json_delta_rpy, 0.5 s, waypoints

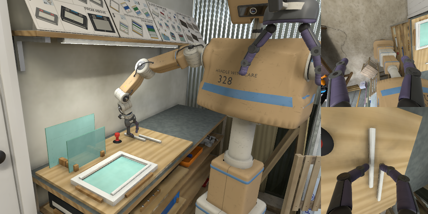R 90 -667 52, -39 -10 -91, -88 -23 41, 24, tips 0 -21 146, 0 20 146. L 394 210 564, 0 0 -100, 0 -100 0, 126, tips 0 75 146, 0 -74 147. Base. Camera 879 355 607, -68 -68 -28, -72 70 4

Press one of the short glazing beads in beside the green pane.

{"right": {"position": {"x": -0.1, "y": 0.8, "z": -18.2}, "rotation": {"roll": -0.2, "pitch": -0.1, "yaw": -0.2}, "thumb": {"thumb_x": 0.0, "thumb_y": -0.4, "thumb_z": 0.8}, "index": {"index_x": 0.0, "index_y": -0.6, "index_z": -0.1}}, "left": {"position": {"x": 0.2, "y": 0.3, "z": -0.1}, "rotation": {"roll": 0.0, "pitch": 0.1, "yaw": 0.0}}, "base": {"forward": 0.1, "left": 0.0, "turn_left": 0.0}}
